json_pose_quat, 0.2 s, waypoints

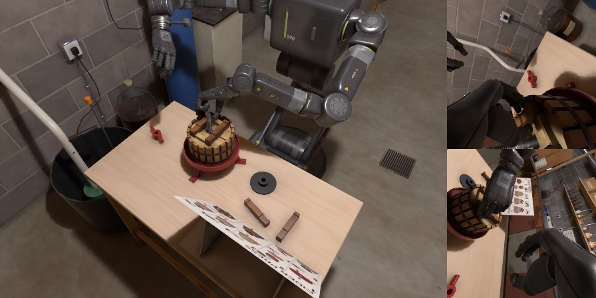R 546 -296 322, 50 -6 -87, 38 91 15, 28, tips 15 25 125, 23 68 125, 6 68 125, -10 40 66, -22 39 60. L 535 -112 194, 48 -1 -88, 1 100 0, 27, tips 15 -26 124, 23 -68 125, 6 -68 125, -10 -40 65, -22 -40 58. Base. Camera 1081 420 949, -48 -41 -78, -61 79 -3
{"right": {"position": [0.546, -0.296, 0.322], "rotation": [0.257, 0.208, 0.943, 0.023], "gripper": 0.028, "thumb": [0.015, 0.025, 0.125], "index": [0.023, 0.068, 0.125], "middle": [0.006, 0.068, 0.125], "ring": [-0.010, 0.040, 0.066], "little": [-0.022, 0.039, 0.060]}, "left": {"position": [0.535, -0.112, 0.194], "rotation": [0.248, 0.006, 0.969, -0.002], "gripper": 0.027, "thumb": [0.015, -0.026, 0.124], "index": [0.023, -0.068, 0.125], "middle": [0.006, -0.068, 0.125], "ring": [-0.010, -0.040, 0.065], "little": [-0.022, -0.040, 0.058]}, "base": [0.000, 0.000, 0.000]}

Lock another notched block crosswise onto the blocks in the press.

{"right": {"rotation": [0.252, 0.209, 0.945, 0.021], "thumb": [0.015, 0.026, 0.125], "index": [0.024, 0.067, 0.125], "middle": [0.006, 0.069, 0.125], "little": [-0.021, 0.039, 0.060]}, "left": {"position": [0.535, -0.112, 0.200], "rotation": [0.246, 0.000, 0.969, -0.003], "thumb": [0.014, -0.026, 0.124], "little": [-0.021, -0.039, 0.059]}, "base": [0.000, 0.000, -0.001]}
